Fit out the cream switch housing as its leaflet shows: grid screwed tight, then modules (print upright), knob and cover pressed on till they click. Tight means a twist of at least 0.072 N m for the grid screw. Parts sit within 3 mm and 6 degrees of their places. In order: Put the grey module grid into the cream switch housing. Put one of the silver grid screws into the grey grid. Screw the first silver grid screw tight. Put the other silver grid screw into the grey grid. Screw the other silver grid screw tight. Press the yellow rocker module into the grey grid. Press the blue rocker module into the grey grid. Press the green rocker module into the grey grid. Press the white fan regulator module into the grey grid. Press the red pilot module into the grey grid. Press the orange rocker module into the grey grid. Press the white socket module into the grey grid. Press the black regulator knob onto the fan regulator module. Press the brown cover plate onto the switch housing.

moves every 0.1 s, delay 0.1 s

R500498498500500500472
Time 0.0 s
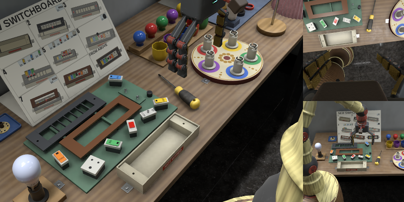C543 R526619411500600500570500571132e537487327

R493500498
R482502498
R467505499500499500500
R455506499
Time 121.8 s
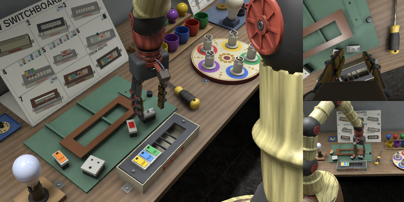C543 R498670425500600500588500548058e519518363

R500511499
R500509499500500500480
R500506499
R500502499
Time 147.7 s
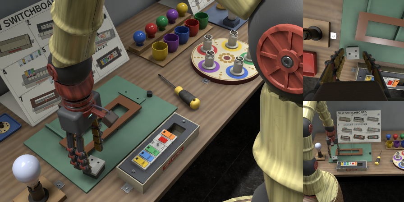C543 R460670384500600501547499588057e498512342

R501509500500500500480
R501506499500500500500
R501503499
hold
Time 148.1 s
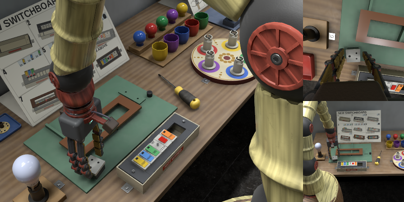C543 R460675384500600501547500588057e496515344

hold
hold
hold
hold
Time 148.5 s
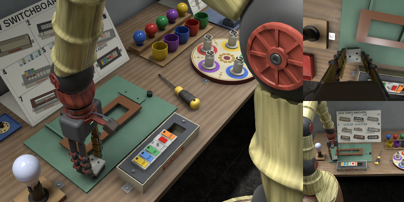C543 R460675384499600501547500588045e496515344

hold
R501499500500500500490
hold
R501499499
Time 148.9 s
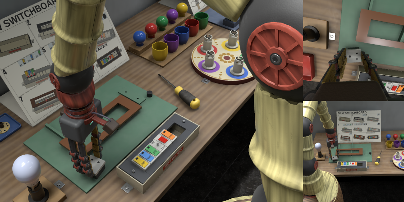C543 R460675384500600501547500588044e496515344

hold
hold
hold
hold
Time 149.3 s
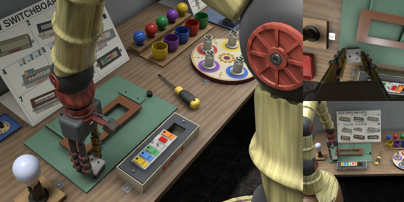C543 R460675383500600501547500588044e496515344

hold
R501486499
R502474500500501500500
R508464504500506500500
R517466507499514500500
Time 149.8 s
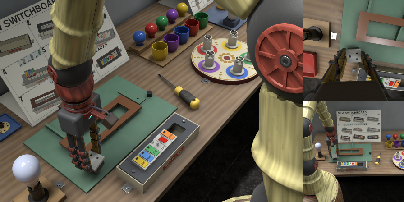C543 R460669383500600501548500588044e498512341

R526476514500524500500
R535489519500532500500
R541497522500537500500
R542498522500539500500
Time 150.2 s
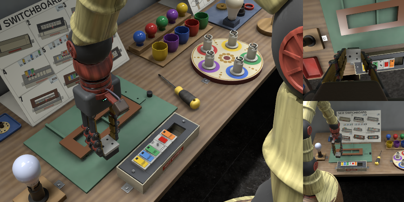C543 R472661389499600500577501564044e507506340

R543499521500539499500
R542498521500539499500
R542499521500539499500
R542499521501539499500
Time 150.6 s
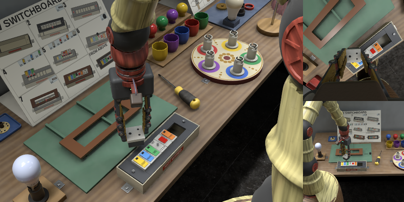C543 R490661398499600500599501514044e515505344

R542499521501538499500
R542498521500538499500
R538498519500535499500
R533500517500531499500
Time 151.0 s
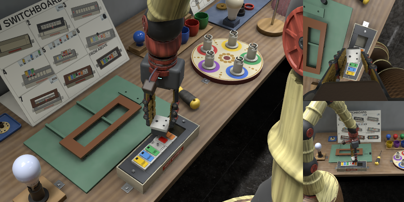C543 R507661407499600500592501460044e524506348

R523505511501522499500
R513510506501512499500
R505508501501505499500
hold
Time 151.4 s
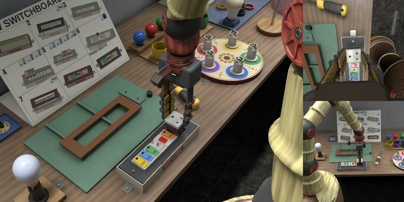C543 R516664411500600500577500436044e529508352

hold
hold
hold
hold
R499498499
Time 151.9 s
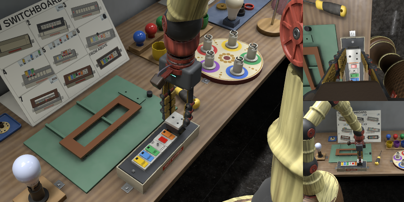C543 R516664411500600501577501436044e529509353

R499498498
R499498498
hold
hold
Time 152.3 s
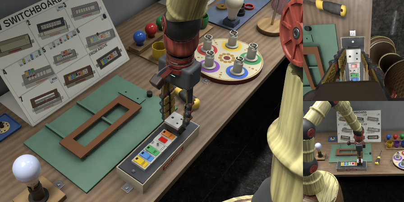C543 R515664411500600501577500436044e528508353

R500504499
R501510499
R501513498
R500512499
R500512499
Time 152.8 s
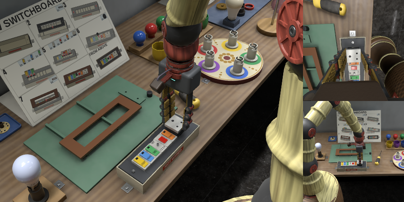C543 R516668411500600500577500436044e528511355

R500512499
R500511498
R500510498
R500511498
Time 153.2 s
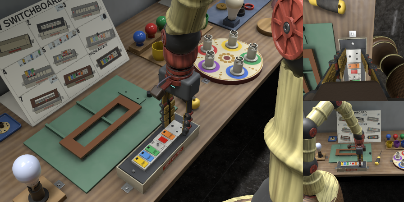C543 R516673411500600501577500436044e527514358

R500510498
R500505498
R500500498
R500499498
